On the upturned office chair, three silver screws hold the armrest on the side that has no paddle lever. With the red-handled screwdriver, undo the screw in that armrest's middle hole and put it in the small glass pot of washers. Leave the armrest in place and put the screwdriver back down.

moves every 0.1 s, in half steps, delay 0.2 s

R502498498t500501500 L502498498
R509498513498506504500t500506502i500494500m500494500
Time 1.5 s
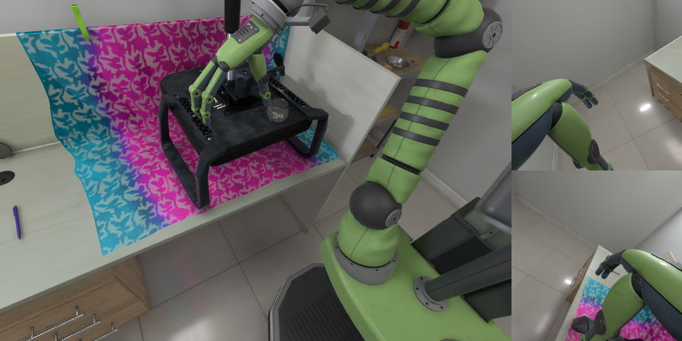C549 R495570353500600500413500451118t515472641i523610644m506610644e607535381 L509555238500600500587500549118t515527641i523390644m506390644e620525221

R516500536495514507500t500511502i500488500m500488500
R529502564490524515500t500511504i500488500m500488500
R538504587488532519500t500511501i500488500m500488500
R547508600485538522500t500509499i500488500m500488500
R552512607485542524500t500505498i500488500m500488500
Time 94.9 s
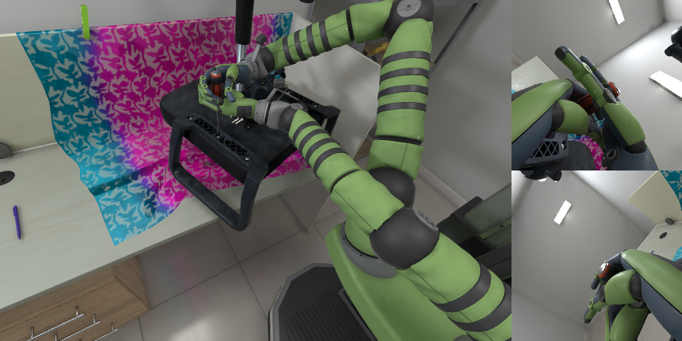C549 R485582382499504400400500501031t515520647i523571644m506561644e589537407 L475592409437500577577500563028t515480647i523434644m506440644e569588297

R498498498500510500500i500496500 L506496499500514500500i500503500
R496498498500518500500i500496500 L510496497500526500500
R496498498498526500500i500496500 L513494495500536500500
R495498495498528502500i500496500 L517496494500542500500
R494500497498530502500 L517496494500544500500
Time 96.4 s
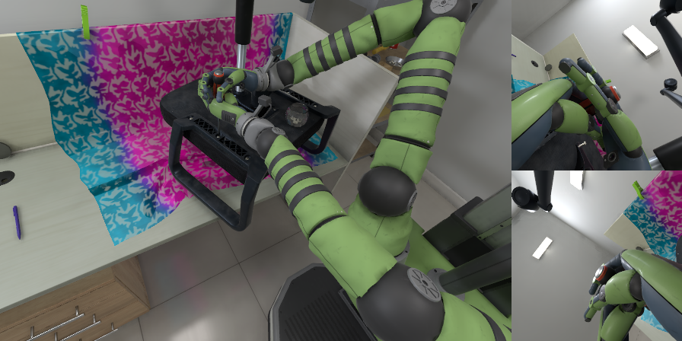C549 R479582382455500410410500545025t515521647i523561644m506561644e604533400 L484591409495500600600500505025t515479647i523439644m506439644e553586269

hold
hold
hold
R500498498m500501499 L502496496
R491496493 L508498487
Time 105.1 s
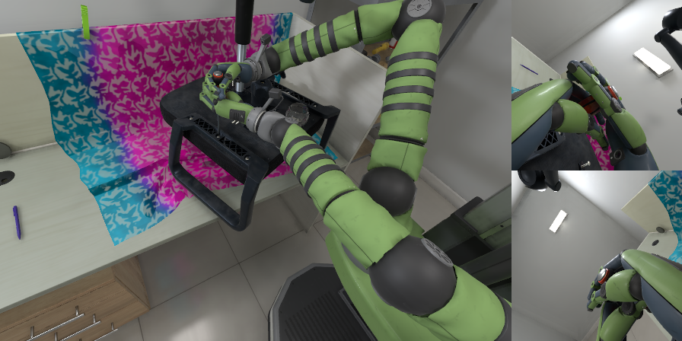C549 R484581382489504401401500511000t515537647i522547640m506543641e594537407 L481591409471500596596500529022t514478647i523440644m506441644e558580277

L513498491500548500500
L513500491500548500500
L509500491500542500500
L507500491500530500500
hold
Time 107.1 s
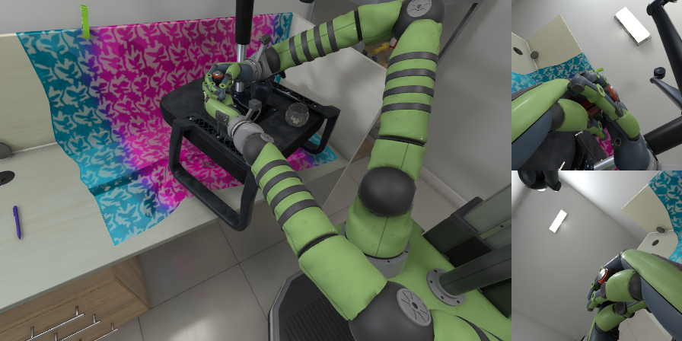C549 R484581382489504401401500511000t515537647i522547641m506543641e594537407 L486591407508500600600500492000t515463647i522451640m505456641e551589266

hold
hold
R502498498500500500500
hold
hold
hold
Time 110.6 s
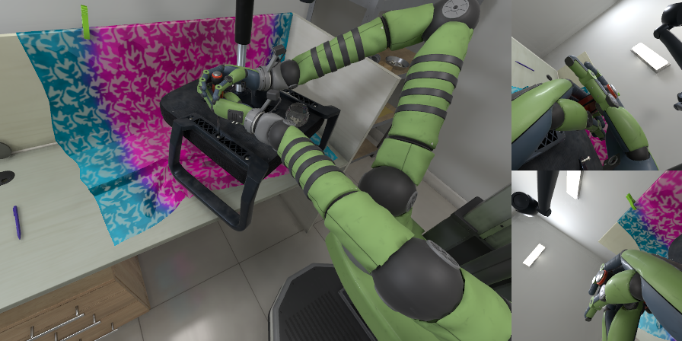C549 R477581383444503417417499556023t514522647i523560644m506559644e610535401 L480591409464500593593500536000t514461646i522448642m505456642e561578280

R490500499500546498500 L490502499500454502500t498474494i498516494
R492502499500534498500 L494502499502466502500
Re483474472
R498500500500510500500
hold
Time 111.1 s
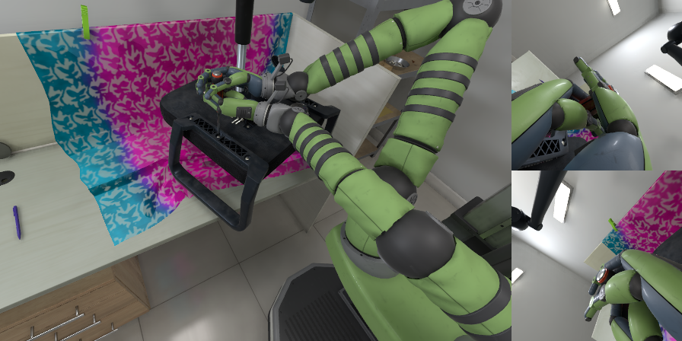C549 R474581384425504434434500575023t514522647i523560644m506559644e611529393 L477591408441500581581500559000t514459646i522450642m505455642e568582292

Ri500499500
hold
Lt498480496i499510497m500507497
Rt500501500i500499500 L500500498t499493499i500503499m500502499
Lt500501500i500499500m500499500
Lt500501500
L502498498500502500500t499501500i499499500m500498500
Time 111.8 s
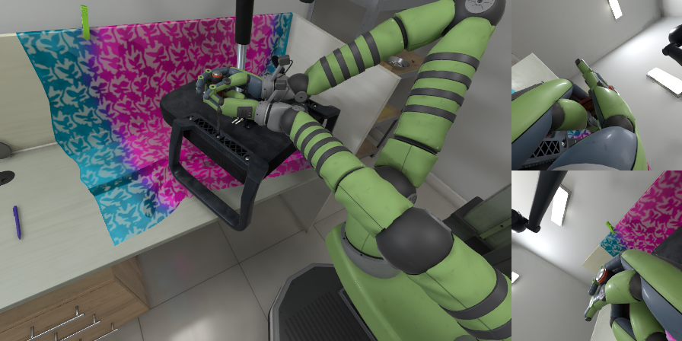C549 R474581384424504435435500576022t514522647i523559644m506559644e611529393 L477591408441500580580500559000t515461647i523449642m505455642e568582293

L506498501500514500500t499501500i500499500m500497500
L508496503500530500500t499507500i500494500m500492500
L510496503500542500500t500513500i500490501m500489501
L512496501500550500500t500515499i500489501m501491501
R496498496500504500500 L514496500500552500500t501509499i501494501m501495501
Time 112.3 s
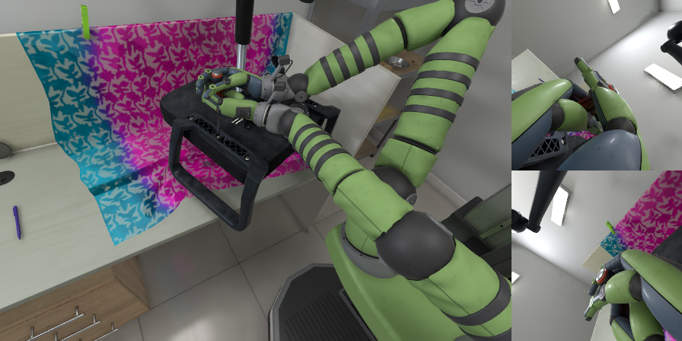C549 R474581384424504435435500576022t515523647i523559644m506559644e611529393 L478591409447500585585500553007t514468647i522443642m505448642e567581291

R493498493500508500500 L516498500500554500500t501502500i501500501
R489498491500512500500 L518498500500554500500i500504500
R487498490500512500500t500502500i500497500m500497500 L518500500500556500500t500499500i500505500
R485498492500514500500t500505500i500495500m500495500 L518498498500556500500i500504500
R485498492500512500500t501500500i500501500m500495500 L519500496500554500500i500503500
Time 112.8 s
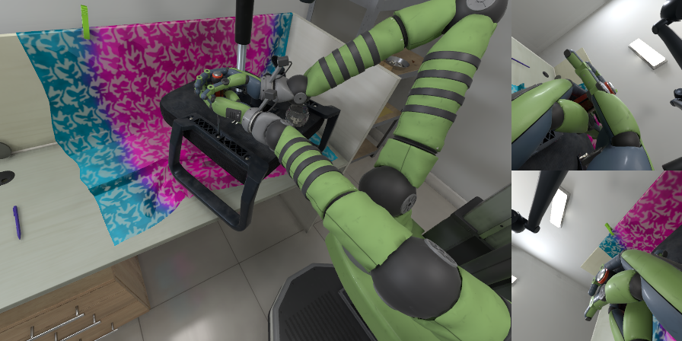C549 R473581384421504438438500579021t515523647i523558644m506559644e609527391 L482591411478500597597500522023t515478647i523437644m506441643e559579278

R489498493500510500500t500498500i500502500m500495500 L521498496500554500500i500503500
Rt500498500m500495500 L523498497500554500500
Rm500495500 L521498496500554502500i500503500
Rm500495500 L517500492500550502500
Rm500495500 L511502491500538502500
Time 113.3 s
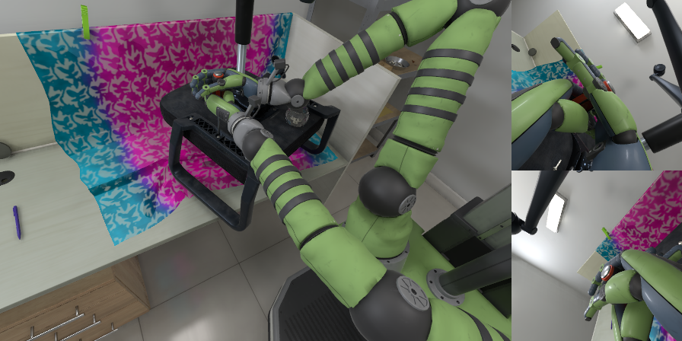C549 R470581383417504444444500583018t515522647i523559644m506551644e604523387 L487590411514500599599499486021t515477647i523441644m506441643e553589270

Rt501513500i499492497m500498498 L507502491
Rt502527498i497484493m500495495 L505500495502510500500
Rt502538495i497479491m500492494
Rt502530495
R504498498500498500500t501525495i498488496 Li500500499
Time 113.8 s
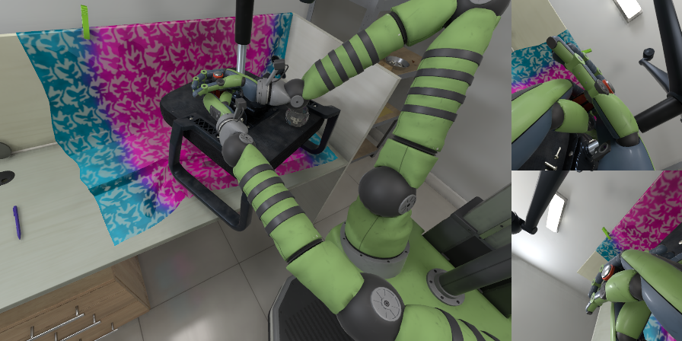C549 R470581383417504444444500583000t515535647i522552640m506544641e604522386 L490591410533501594594500467021t515478647i523442644m506441643e552601272

R506498497500490502500e509516523
R509498495500480502500i497489496 L502498496500500500500
R511500493500474502500 Lt500498500
R513500495500474500500 Li499500500
R511502495500480500500 L502498498
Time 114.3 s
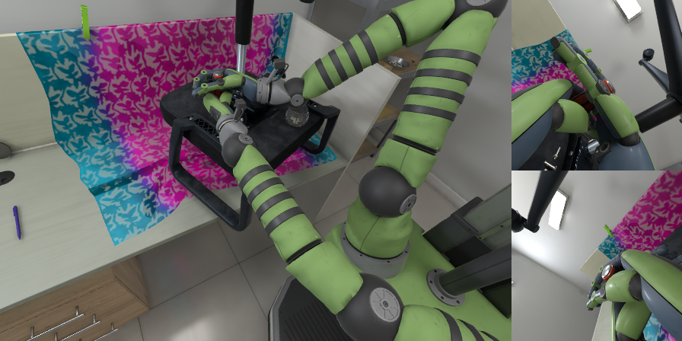C549 R471581382422503438438500578000t516538647i522550640m506544641e606525390 L490591410533500594594500467021t515477647i523442643m506441643e552601272

L502498498t499499500i500500501
Rt500523495i498490497
hold
hold
Li500499500
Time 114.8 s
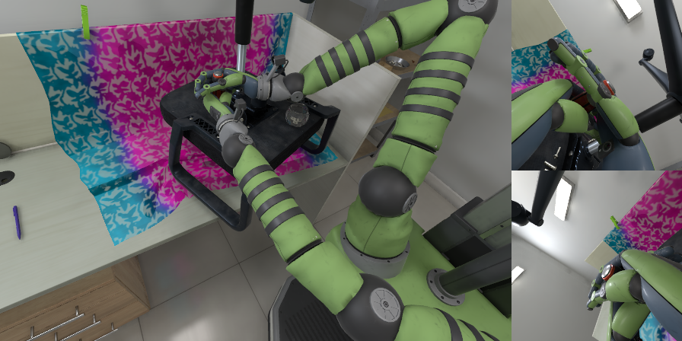C549 R472581381427504431431500573000t516538647i522551640m506544641e608529394 L490591410533500594594500467020t514476647i523441644m506441643e552601272

Li500501500m500502500
Rt499523495 Lt501500500m500505500
hold
Lm500505500
Lm500505500
Rt498523495i499490497 Lm500505500
Lm500505500
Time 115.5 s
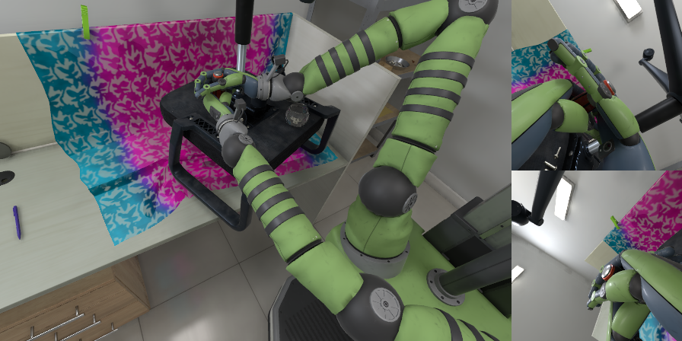C549 R472581381427505431431499573000t516539647i522551640m506545641e608529394 L490591410533500594594500467017t515477647i523442644m506448644e552601272

Lm500505500
R502500498 Lt500493500i499505498m500501499
Lt501479499i498513495m500503497
Rt497522494i498491497 Lt502465496i497519491m500507495
Lt502466494i498517492m500508495
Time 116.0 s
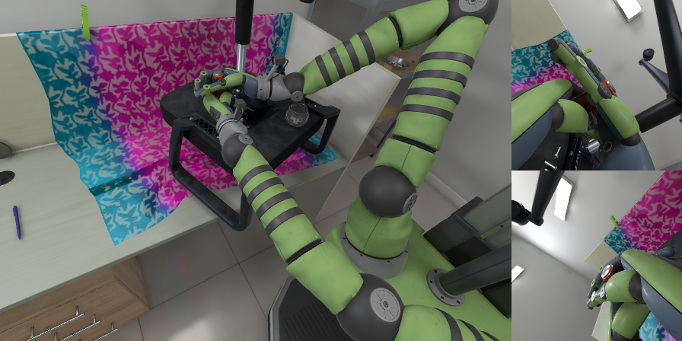C549 R472581381427505431431500573000t516540648i522551641m506545641e608529394 L490591410533500594594500467009t515473647i522445643m506454643e552601272

Lt502469493i498515494m499510496
hold
hold
Lt501471493i497513494
hold
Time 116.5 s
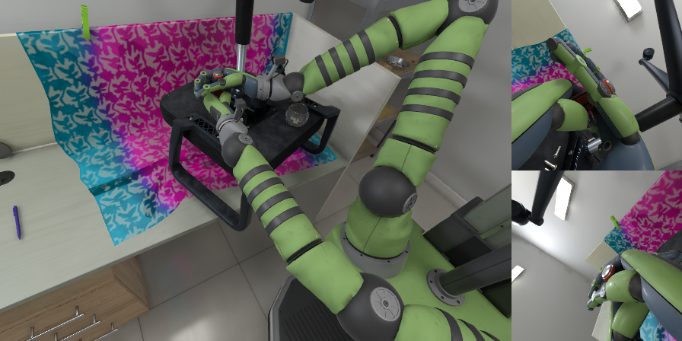C549 R472581381428505431431500572000t515539647i522551641m506545641e608529394 L490591410533500594594500467000t516463647i523453640m505459641e552601272

hold
Rt496523495i499491498
hold
L500498498i497513495
R503500492498494502500e504516519 L500498502500490502500
R503500488498488502500 L499498506500482502500
R504500482498480502500 L499498512500476502500
R505500478498478502500 L500500514500474500500
R505500476498476502500 L500500518502474500500
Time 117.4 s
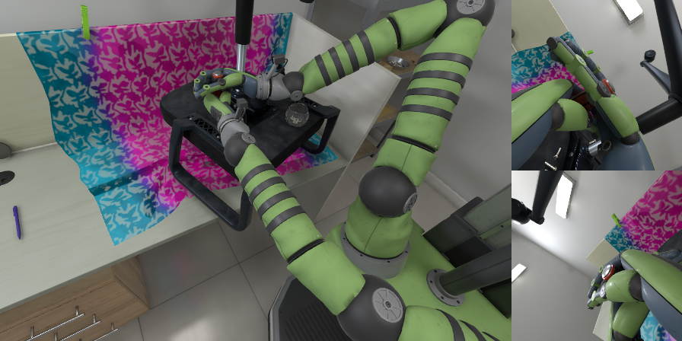C549 R472581381430504429429500570000t515540647i523552642m506546642e609531396 L489591410529500596596499471000t516462647i522452641m505460641e552600271

R505500474498476500500e502534536 L502500520500472502500
R507500475500474500500 L501500522500472502500
R509500477500474500500t495521494i498491497 L501500522498472502500t502470493i497516493
R511500479500476502500 L501500522498474502500
R514500486500478502500t496525493i498485496m499487496e490512515 L498500516498476502500t502469493i496520491m500509497
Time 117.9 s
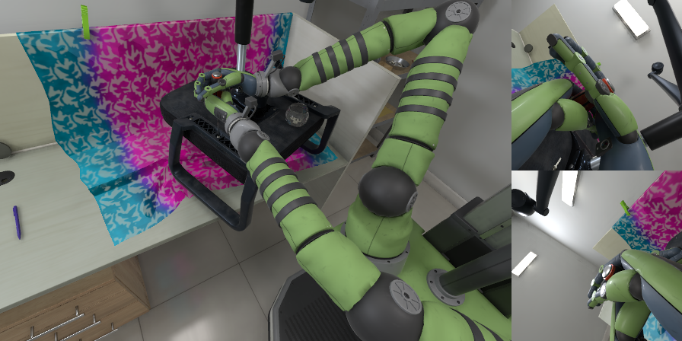C549 R474581378443504418418500557000t515541647i523551642m506546642e611538403 L486591412510499599599499490000t515460646i522452641m505460641e553590271

Rm499487495e493510511 L501500512500482502500
R508502487500490500500i498488497
R503502488498494500500t497527493i497490497m500488494
Lt503478493i492517491
R499500488 L507500511
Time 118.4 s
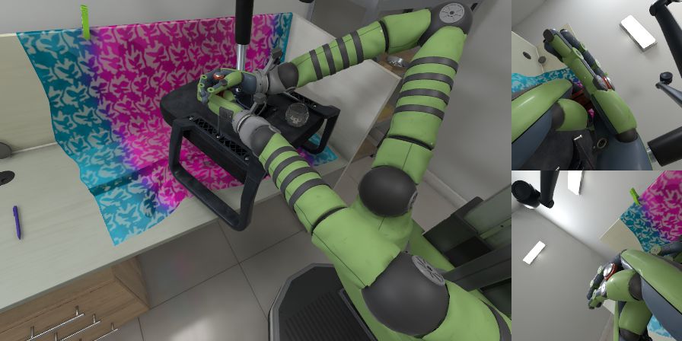C549 R476581377451504413413500549000t515541646i524550643m506544643e610539405 L484591412498499600600498502000t515452646i526454641m505467639e556583274

hold
R501500490 L507502509
R502500496 L507502505t507478493i497519491
R505500505t496520495i498491497m498491495 L506502501t506483495i498514493m500501500
R507498509t499507499i499497499m499497499 L504500498t502494499i500505498m500500501
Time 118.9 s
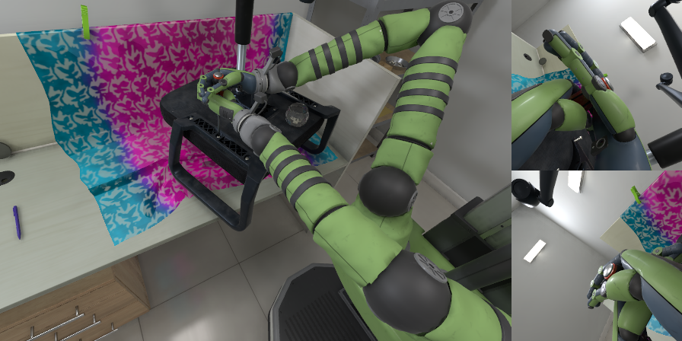C549 R476581377452504412412500548000t516541647i523551643m507545643e609538405 L484590412497499600600499503000t512453646i521453641m505468638e556582275

R507498513t500499500i500501500m501501500 L503500494t500500501i500499500m500499500
Ri500501500m501502500 Lt500501500i499499500m500498500
Rt499500500i500501500m501503500 Lt499503500i499499500m500498500
Rt499500500i500501499m500504500 Lt499504500i499499499m500497500
R503498506t499495501i499504500m500508501 L499500488t500510501i499496500m499489502
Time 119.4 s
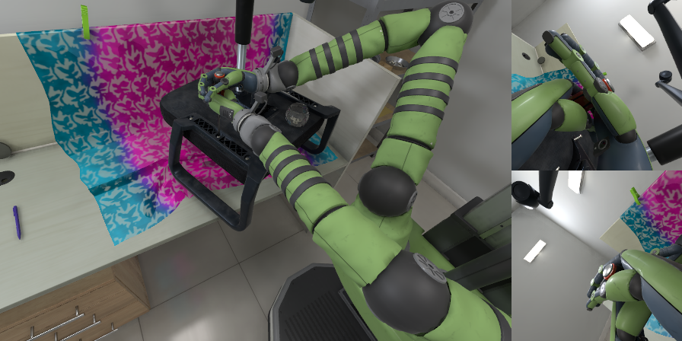C549 R477581379452504412412500548000t517537647i524554644m507545643e610538404 L485591413499500600600499501000t513453646i522449642m505467638e556582274

R510500515496500504500t498485500i500510500m500510500 L499502476500504502500t501524501i501486501m499480504
R513502524491500505500t498483499i499511500m500511501 L502502464500508500500t503532500i501484502m498470507
R504502515t499485498i499507500m499508501 L509502457t501530497i501487501m499479506e480494449
R494500503t500496499i499499500 L513500457t501508499i500498501m501492503
R500498514t501502500i500495501 L508498463t500497500i500505500m502500501
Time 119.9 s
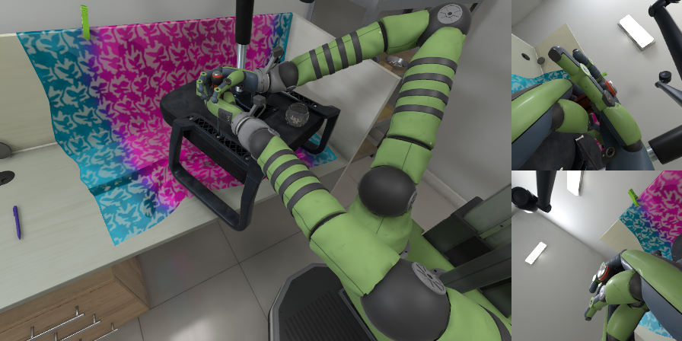C549 R478582382452501412412500548030t514518647i523566643m507560644e610540406 L485591409501500600600500499032t516482647i523431644m503440643e554583269

R518498534 L502498468i500507500
R528498537t500502500 L494500479t499497500i500506500m502500500
R529498528 L493498489t499499500
R521498511 L492498497i500503500
R514498500 L491498505
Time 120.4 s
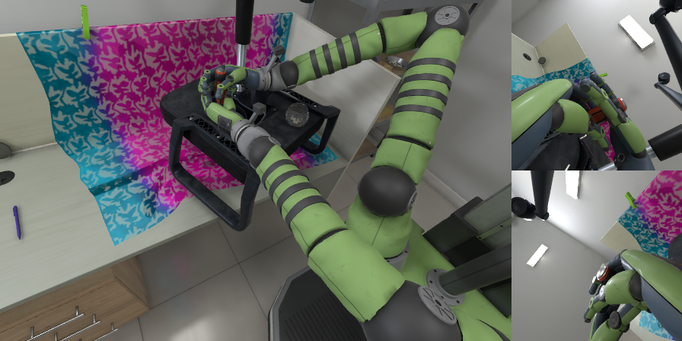C549 R479582386452500412412500548026t515520647i523561644m506561644e611540406 L486591404502500600600499498026t515479647i523438644m506439644e552581264

R510498487 L494498532
R503498474i500499499 L496498554
R489498456 L501498559t500497500
R475498443i500497499 L507498547t500496500i500499500
R472498446 L511498527t500496500
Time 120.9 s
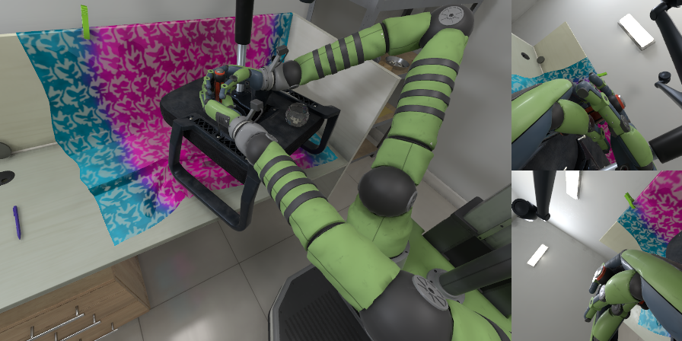C549 R481582385452500412412500548027t515521647i523564644m506561644e612540405 L484591409502500600600500498027t515482647i523440644m506439644e554583270

R475498455i499494499 L512498520t500496500
R484498482i500498500 L513500508t500497500
R490498497 L513498495
Ri500501501
Lt500501500
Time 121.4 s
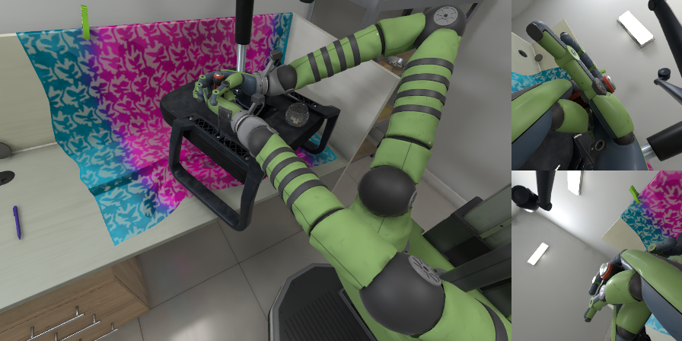C549 R476582378452500412412500548025t515521647i523560643m506561644e610541407 L486591413502500600600499498023t515477647i523439644m506439644e556584274

L506498497t500502500
hold
Li500502500
hold
R502498500t501501500 L504498498
R507496507 L499496490i499502499
R512496516 L498496484
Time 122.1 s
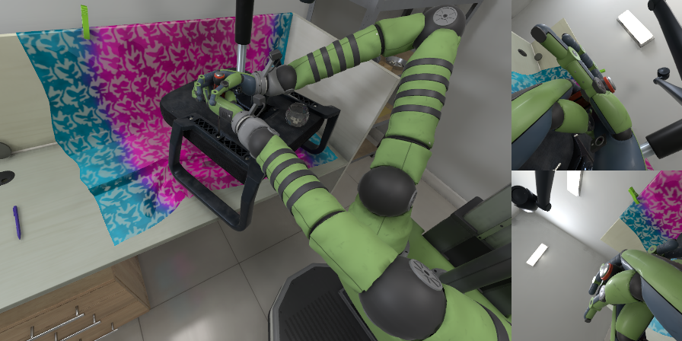C549 R476582378451500413413500549026t515520647i523561644m506561644e610541407 L486591412503500600600499497024t515478647i523439644m506439644e555584273

R506496519 L502496482
R500496518t500501500 L508498485
R501498524 L513500477
R510498531t499500500 L510500465i501500500
R515500540 L506500452
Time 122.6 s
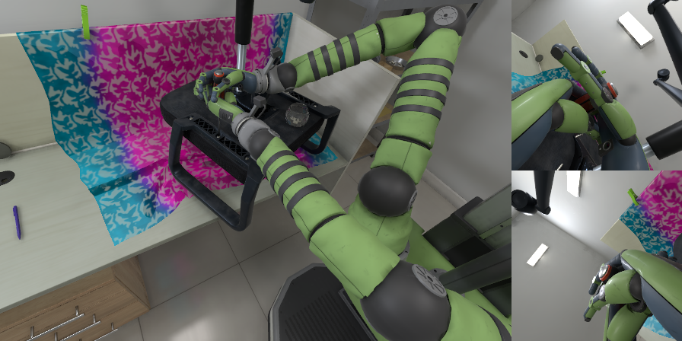C549 R477581382452500412412500548025t515521647i523561644m506561644e609541407 L486591410502500600600499498024t515479647i522440643m506439644e554582270

R519500543 L502498450
R514500534 L498500462
Rt500502500 L501498476
Rt500504500
Li499506499
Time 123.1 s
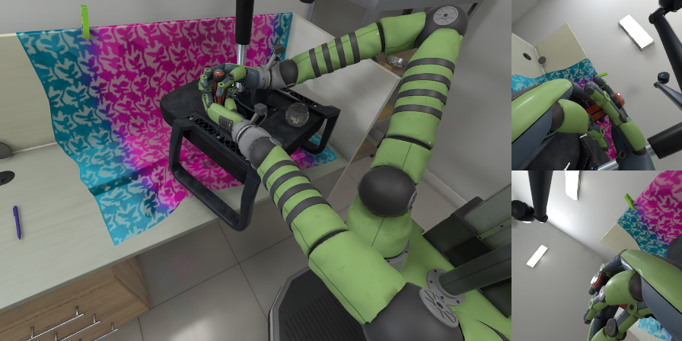C549 R479582388452500412412500548028t514518647i523561644m506561644e610541406 L486591403502500600600499498026t515479647i524436644m506439644e552580263

R502498504t500506500
Li498508498
Rt501507500 L501498494i498509498
R508498499 L495498495i498510498
R517496494t500508500 L487498494i499510497
R525496491t500507500 L482496496i499509497
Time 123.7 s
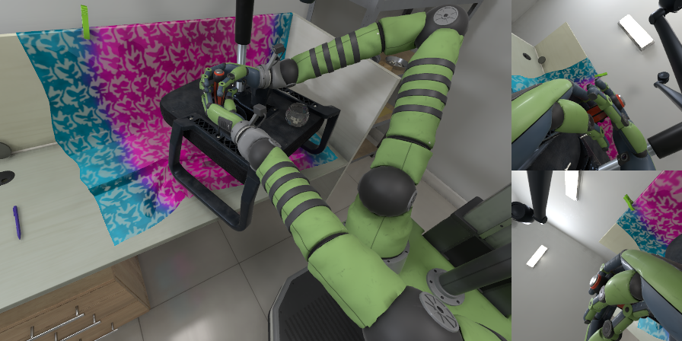C549 R479582388452500412412500548027t515519647i523561644m506561644e611541406 L486591403503500600600499497026t515479647i523436645m506439644e552581262

R526494485 L480496498i499507498
R515496474 L488498513
R502498462t500497500i500499499 L497498528i500501500
R489500454t500496500i500496499 L501500542i501496501
R481500454t500496500i500496499 L503500547t501496500i501494501
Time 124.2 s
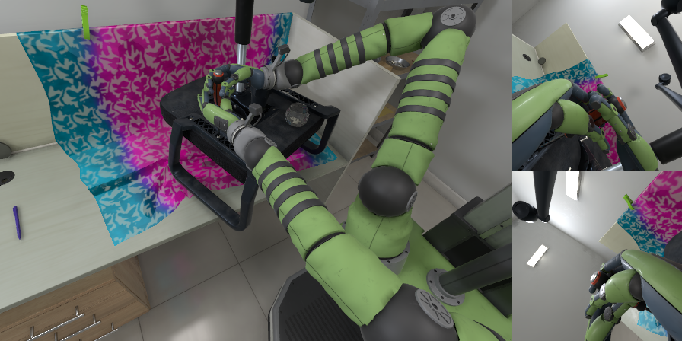C549 R482581387452500412412500548023t515525647i523564645m506561644e613540405 L484591403502500600600500498025t514482647i522446642m506439644e552582263

R484500466i500496499 L502500536t501496500i501495501
R491498477i499496499
Lt500498500
hold
hold
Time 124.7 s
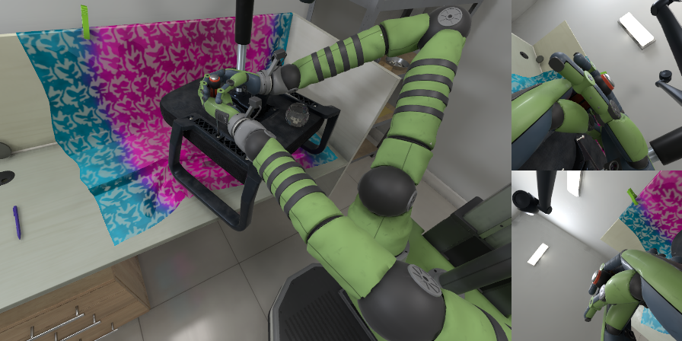C549 R479582380452500412412500548024t515521647i523560643m506561644e612541406 L483592410502500600600499498024t515478647i523439643m506439644e554584271

hold
R503494508500488500500 L509496491500502502500i500499501
R504490517500474500500i501500500 L516494484500504502500
R508486519500460500500 L514494484500506500500
R511486513500452500500i500501500 L512494487500506500500t499500500
R515488506500448500500i500502500 L508498497500508500500t500501500
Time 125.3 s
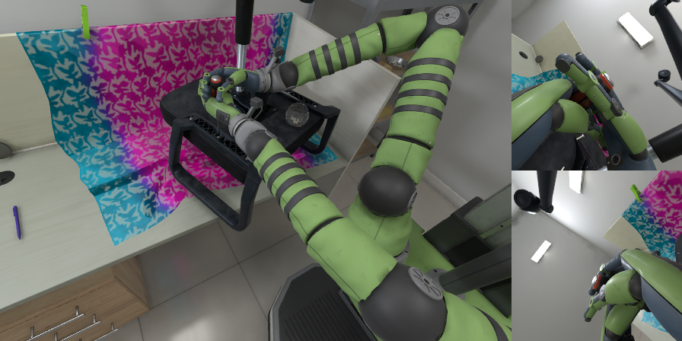C549 R480581381458500409409500542025t515521647i523559643m506561644e610540406 L485591409503500600600500497024t515478647i523438644m506439644e554584270

R514492498500448500500 L505498505i499501499
R510494487502460500500 L505498513
R504496480 L504496519500502500500i499501499
R498496486 L511496511i500501500
R492498499 L517496496
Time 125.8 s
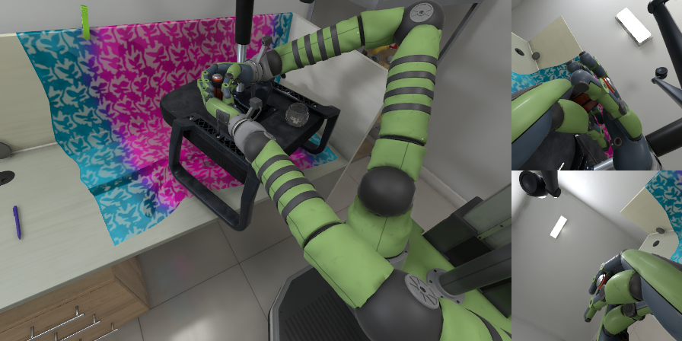C549 R483579381489500401401500511026t515521647i523561643m506561644e597541410 L486591410507500600600500493025t515479647i522439643m506439644e553585270

R494498519 L519498476
R496498532 L516500466
R498498532 L512500467
Rt500503500
Rt500504500 Li500502500
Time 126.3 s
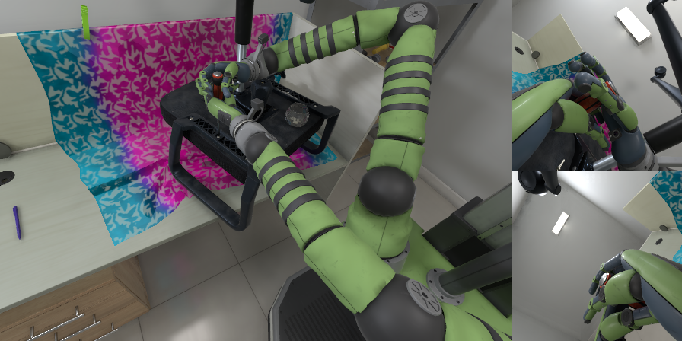C549 R482579383490500401401500510028t515518647i523561643m506561644e596542411 L487591407508500600600499492025t515479647i523438644m506439644e552585267

Li500503500
R502498502t500505500 Li500504499
Li500505499
hold
R498498502t499505500 L510498497i500505499
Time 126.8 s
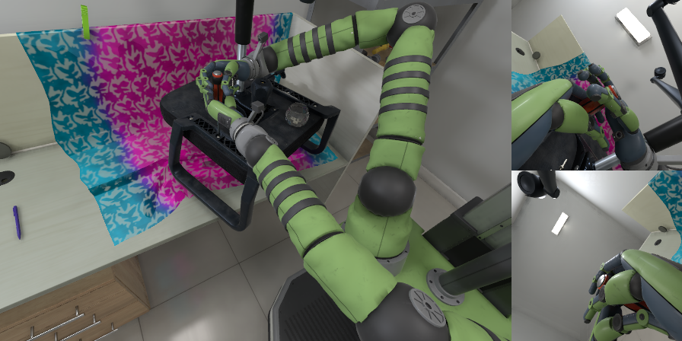C549 R482579385490500401401500510027t515519647i523561643m506561644e596542411 L487591406508500600600499492026t515479647i524437644m506439644e552584264

R493498507t499505500 L513498493
R491498521t499506500 L508498481i499506499
R492498535e480512512 L504500468
R494500536t500508500 L504498468i499509499
R495500526t500509500 Li499510498
L509498489i498512497
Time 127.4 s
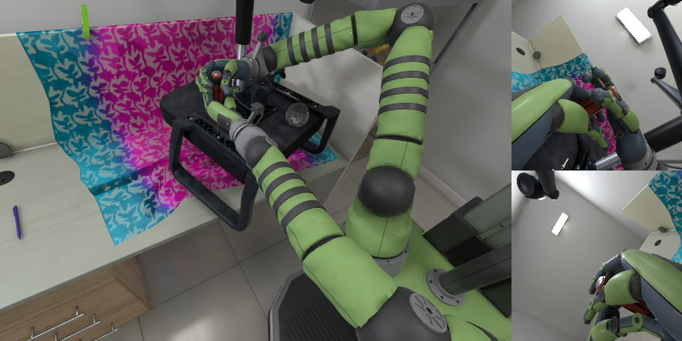C549 R482579386490500401401499510029t515518647i523561643m506561644e595543412 L487591404508500600600499492027t515479647i524435644m506439644e551584262

Rt500510500 Li498514497
Rt500511500 Li498515496
Li498516496
Rt500512500 Li497517495
Li497518495
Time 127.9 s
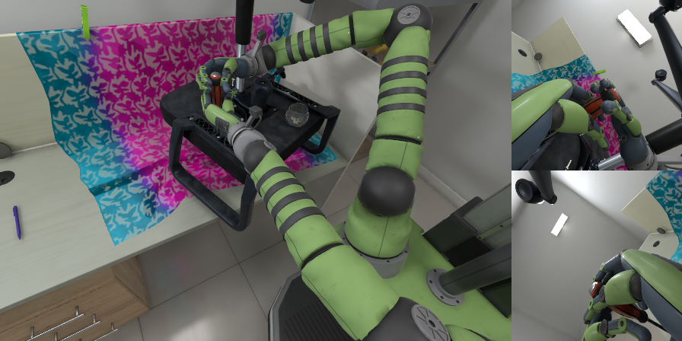C549 R481580389490500401401500510029t515518647i523561643m506561644e594543412 L486591401508500600600499492028t515479647i524433645m506439644e550584259

R504496504t500513500 L506498501i497518495
R516496502 L496498502i498519495
R526496501t500514500 L486498502i498518495
R532496500t501513499 L478498501i498516495
R531496492 L481498508i499510496
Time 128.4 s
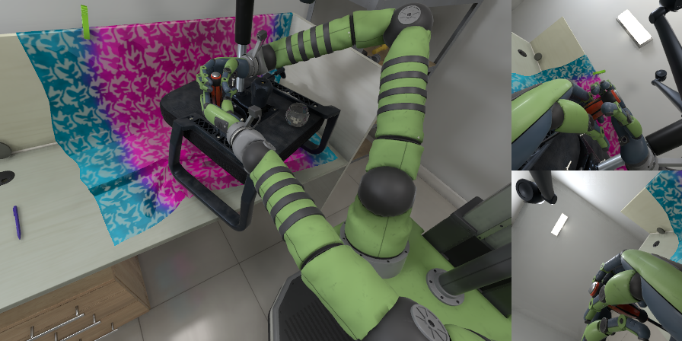C549 R482580389490500401401500510026t514521647i523561643m506561644e595543412 L485591402508500600600499492024t515479647i523441643m506439644e550584260

R523496475t501505499 L489500521i500504498
R515498459t500499500i499495500 L498500534i500499501
R506500450t500492501 L501500542t500495500i500495502
R499502456t500489501i498493499 L504500539i500494502
R500502468i498493499 L501500526t500494500i501491503
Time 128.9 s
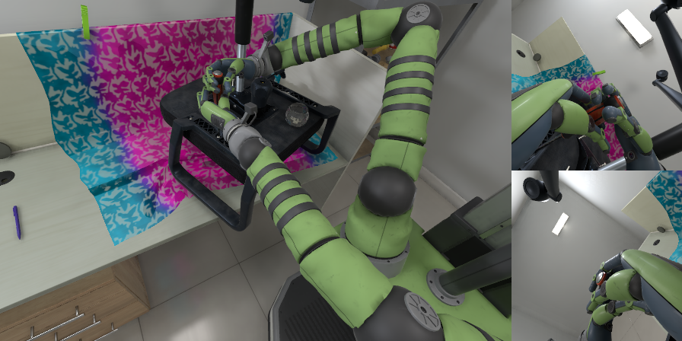C549 R486579387490500400400500510016t515532646i524565644m506561644e598541410 L483591404507501600600500493022t515483647i522451640m506439644e551586264

R503502474i498492499 Lt500493500i501492502
Rt500498500i499491499
R505502491498502498500i499492498 Lt500492500
Ri499493498 Lt499492500
hold
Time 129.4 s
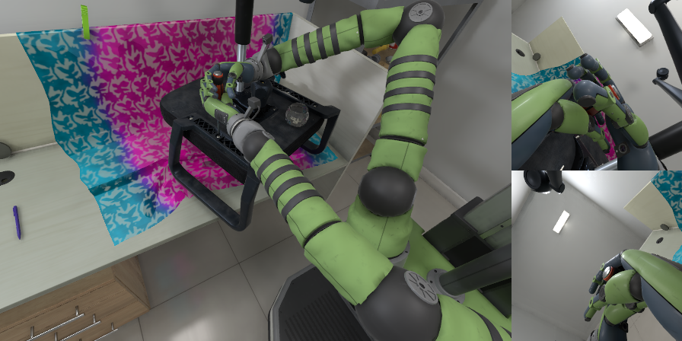C549 R486579382491501400400499509026t515521647i523562644m506561644e597541409 L484591410505501600600500495027t515482647i523440643m506439644e554586270

Lt499492500
R503500494 L498496498502506500500
R495500495 L508496497
R484498496 L517494496
R476498499i499497500 L527494497t499495499
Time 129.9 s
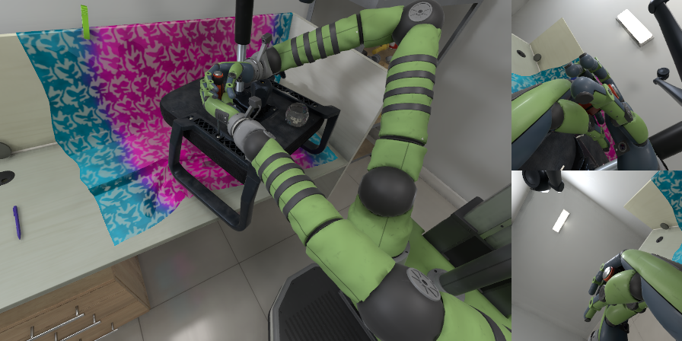C549 R485579382492501400400500508025t515521647i523560643m506561644e597540409 L485591410505501600600500495024t515479647i523440643m506439644e554585270

R477498507i499499500 L527494489
R485498522i500503501 L523496473t499500500
R494498538i501504501 L515498459t500505500i500501500
R496498548t500504500i501504501e482516516 L508498453t501506500i500503500
R503498545i501502500e486514513 L497498457t501505500i500504500
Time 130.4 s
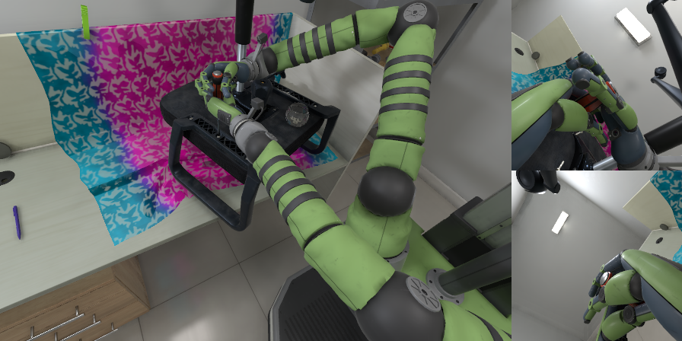C549 R482579382490500400400500510026t515518647i522557643m506561644e595541410 L487591408507500600600500493020t514473646i523436644m506439644e552585267

R513498530t500506500e495506505 L485498472i500506500
R524498515t500507500 L478498485i500507499
R534496504t500503500i500498499m500499499 L470496495i500505499
R533496492t500507501i499492498m500496499 L475498505
R525498475t501511501i498490497m500495498 L488498521i500499500
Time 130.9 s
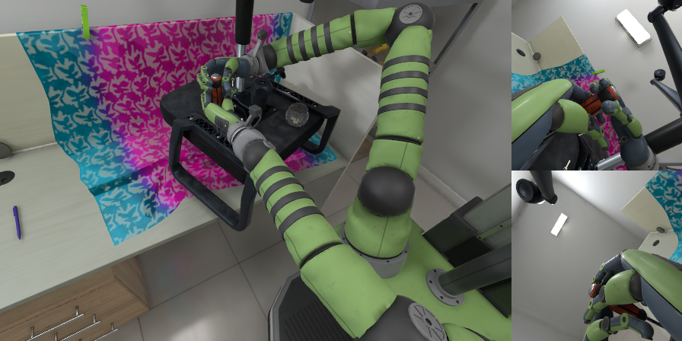C549 R483579389490500401401500510027t515520647i524562644m506561644e595542411 L485591402508500600600500492023t515478647i523441644m506439644e550585261

R515500459t500499500i499499500m500501501 L498500534i500498500
R506502450i499499500m500503501 L501500540t500495500i500498500
R495500453 L507500539t500494500
R488500466 L515498528t500493500
R480498480i499495500 L522496515
